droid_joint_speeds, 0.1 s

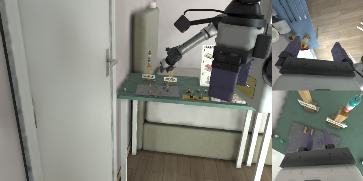R joints 64 114 -100 112 33 -52 -75, 221 -741 130, 20 -65 -74, -96 -29 0, 34. L joints 10 116 11 118 -58 93 -10, 342 431 451, 6 0 -100, -63 -77 -4, 94. Torso joints 541. Camera 544 833 598, -8 -93 -36, -100 8 2

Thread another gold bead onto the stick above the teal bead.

[-0.04, -0.46, -0.09, -0.10, -0.26, -0.17, 0.31, 0.63, 0.00, 0.03, 0.03, -0.03, 0.04, 0.03, -0.02, 0.00, -0.020]
